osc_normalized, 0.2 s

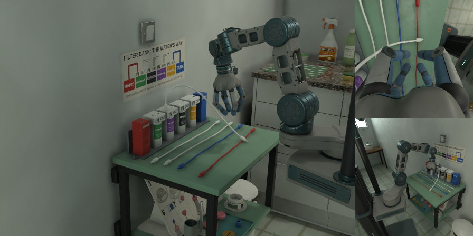R 495 107 142, -14 -15 -98, -90 43 6, 31, tips 0 -25 158, 25 0 158, 0 25 158, -25 0 158. Camera -655 1367 719, 72 -61 -34, -64 -76 1

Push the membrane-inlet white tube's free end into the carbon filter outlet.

[-0.055, -0.118, -0.031, 0.009, 0.093, 0.089, 0.60, 0.000, 0.000, 0.000, 0.000, 0.000, 0.000, 0.000, 0.000, 0.000, 0.000, 0.000, 0.000]
